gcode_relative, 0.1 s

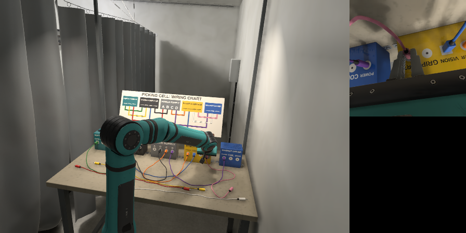R 597 -408 69, 65 -13 -75, 19 98 0, 12. Base. Camera -642 -194 721, 95 -1 -31, 0 -100 3

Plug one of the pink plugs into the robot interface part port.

G91 G1 X2.0 Y-0.4 Z-0.1 A0.0 B0.0 C0.0 S0.0
M100 (base) -0.3 0.0 0.0
